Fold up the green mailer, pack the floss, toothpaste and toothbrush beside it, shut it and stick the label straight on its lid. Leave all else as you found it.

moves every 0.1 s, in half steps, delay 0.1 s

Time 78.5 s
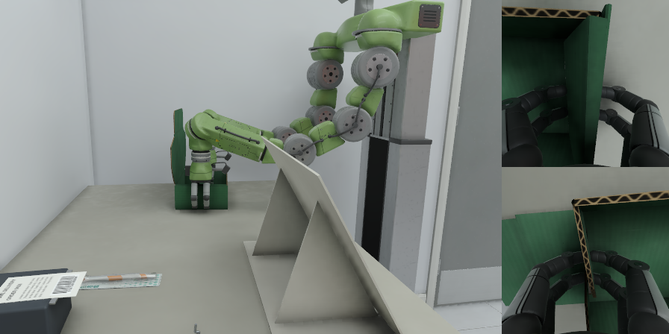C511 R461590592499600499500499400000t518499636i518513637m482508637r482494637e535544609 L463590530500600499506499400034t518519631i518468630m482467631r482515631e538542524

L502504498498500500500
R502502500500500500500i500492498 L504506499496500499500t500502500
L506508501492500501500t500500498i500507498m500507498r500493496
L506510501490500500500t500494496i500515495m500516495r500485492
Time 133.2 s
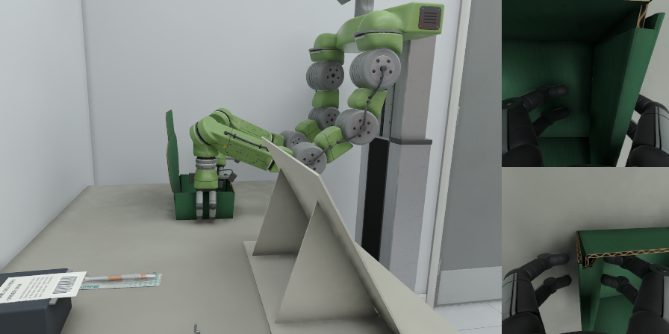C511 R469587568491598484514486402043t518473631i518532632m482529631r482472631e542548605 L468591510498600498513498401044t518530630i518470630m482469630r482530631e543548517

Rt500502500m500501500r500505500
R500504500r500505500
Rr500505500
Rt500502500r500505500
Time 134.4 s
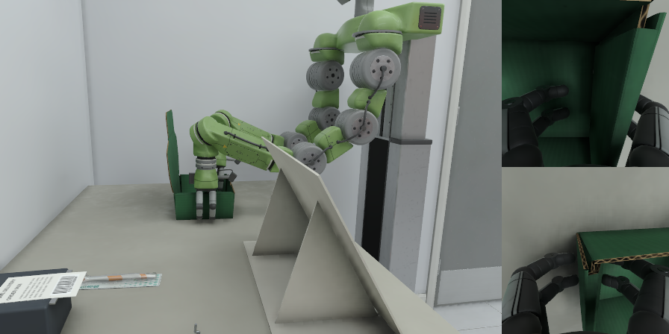C511 R469588568491598482514483402037t518480631i518533632m482530631r482482631e543549606 L468591510498600498513498401044t518530630i518470630m482470630r482530631e543548517

R500504502t500501500
R500506502
R500508502t500501500
R500510502
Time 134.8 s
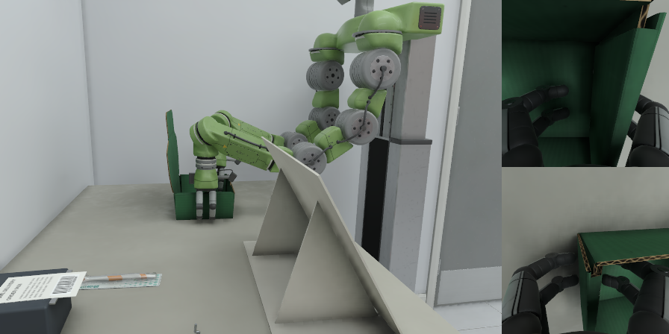C511 R469589569491598482514483402036t518481631i518533632m482530631r482482631e543549606 L468591510498600498513498401044t518530630i518470630m482470630r482530631e543548517

R502512500
R502514500t500497499i500497499m500497499r500503498
R502514500t500502498i500489497m500489497r500510495
R502512500t500508495i500480493m500481493r500518490
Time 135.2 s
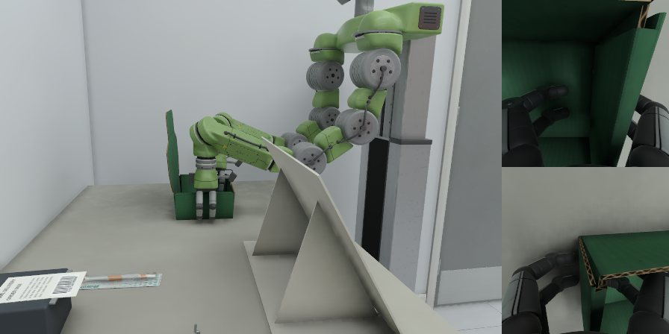C511 R469591569491598482514483402034t518480630i518530631m482528630r482485629e544550607 L468591510498600498513498401044t518530630i518470630m482470630r482530631e543548517

R502510500t500513493i500476489m500477489r500520487
R502510502t500509495i500479491m500479490r500520488
R502510500i500482492m500482491 Li500486508
Rt500504498i500491497m500489496
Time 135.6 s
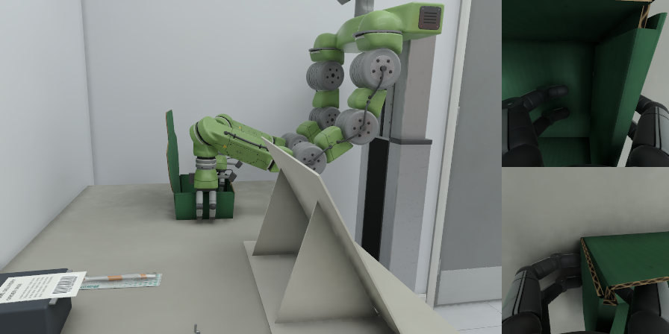C511 R469592570491598483513484402008t518490624i518514625m482514625r482490627e544550607 L468591510499600498513498401044t518530630i518471630m482470630r482530631e543548517

Rt500502500i500497500m500495499r500515491 Li500485508
hold
Li500484508
Ri500497499
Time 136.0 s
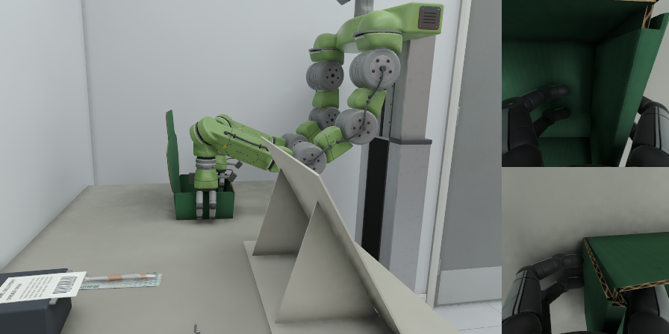C511 R469592570491598482513484402007t518491624i518514626m482514625r482491626e544550607 L468591511499600498513498401043t518530630i518471630m482471630r482530631e543548517

hold
Li500483508
L514532500m500488506
R503504494 L510520500499502496500
Rr500515491 L508508499501500496500i500483507
L506498501500500498500
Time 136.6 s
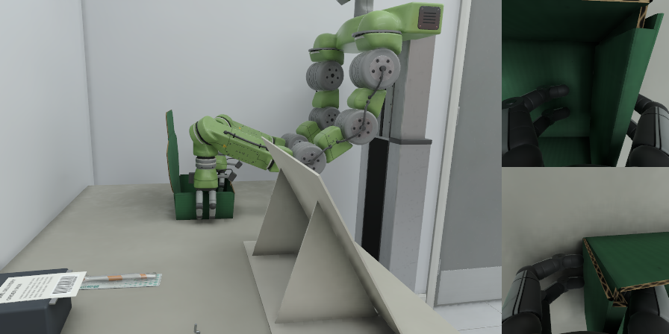C511 R469592570491598482513483402007t518491624i518514626m482514625r482491626e544551607 L468591510499600499512499401045t518530630i518469632m482469632r482530631e543548516

R503502494 L502484500502500500500
R503502496 L498464498504500501500i500492502m500496501
Ri500494497m500492496r500512492 L499438496506500501500i500504497m500506496
L501414496510500502500i500513494m500509495
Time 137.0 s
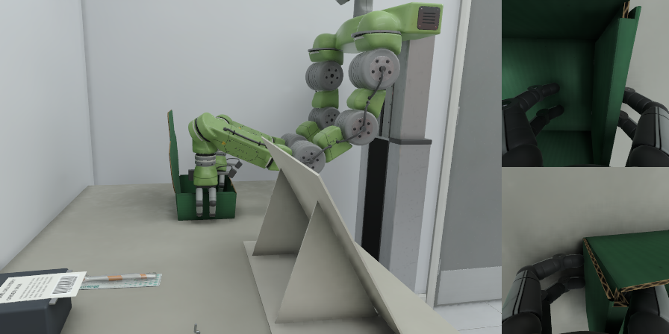C511 R469593570491598482513483402007t518492624i518514626m482515626r482492626e545551607 L468587510500600501513501401059t518530630i518455637m482460636r482530631e542546516

L500412498512500502500i500513494m500509495
L500422500510500502500t501500501
L496444512508500501500t501500500
L492466525508498501500m500501500
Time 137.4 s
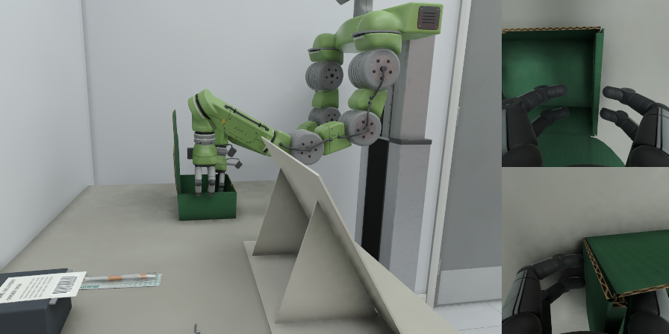C511 R469593570491598482514483402007t518491624i518514626m482515625r482492626e545551607 L468570510498600508512509401046t518530631i518468631m482469631r482530631e540537514

L482484548508494503500i500501500
L471496568507490507500
L464502588507490509500
Ri500495498 L461504597509488509500
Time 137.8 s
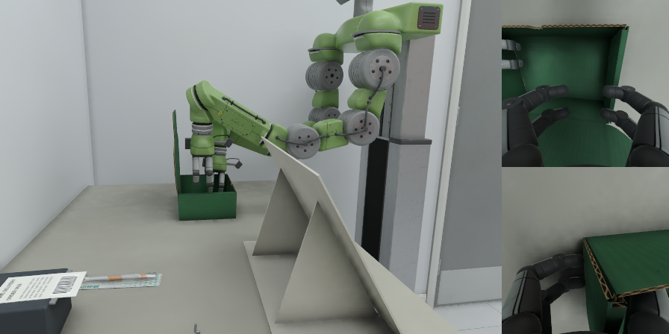C511 R469593570491598482514484402007t518491624i518514626m482515625r482492626e545550607 L464566519495599513516514402044t519530630i518470631m482470631r482530631e537535516

L460502601510488512500
L460502599510488512500
L465504594509490509500
L473508585507492507500
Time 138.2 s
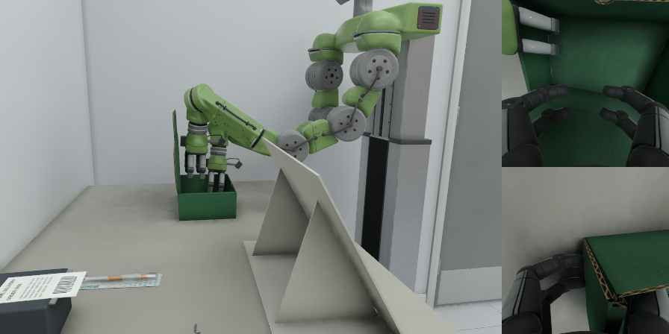C511 R469593570491598482514483402007t518491624i518514626m482515625r482492626e545551607 L454567542487597519523522405044t519530630i518470631m482470631r482530631e531540525

L482512574505494507500
L491514561
L495512546
L497508530
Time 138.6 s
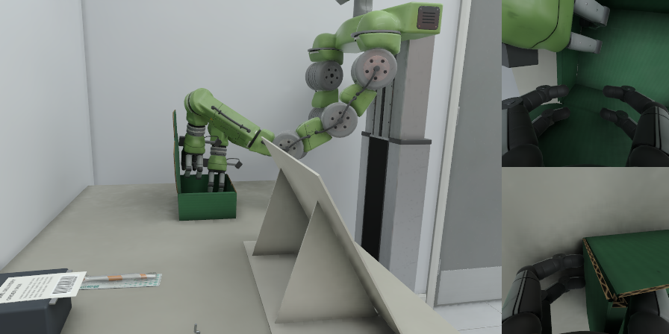C511 R469593570491598482514483402007t518491624i518514626m482515625r482492626e545551607 L450569555483596521526525407044t519530630i518470631m482470631r482530631e530540530

L500504516
hold
hold
hold
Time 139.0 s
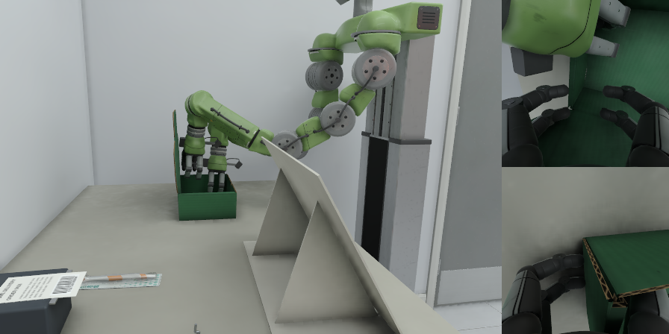C511 R469593570491598482514483402007t518491624i518514626m482515625r482492626e545551607 L449570559483596521526525407044t519530630i518470631m482470631r482530631e530540532

hold
hold
L505498497
L507498497
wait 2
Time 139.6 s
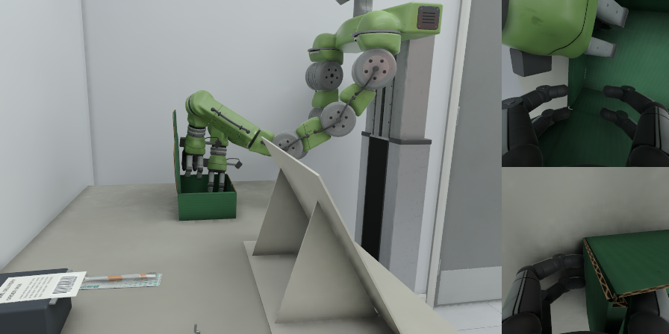C511 R469593570491598482514483402007t518491624i518514626m482515625r482492626e545551607 L450570559483596521526525407044t519530630i518470631m482470631r482530631e530541532

hold
L525484467498506500500
R502500500 L549470435496510499500
R504498501 L560462416494514501500
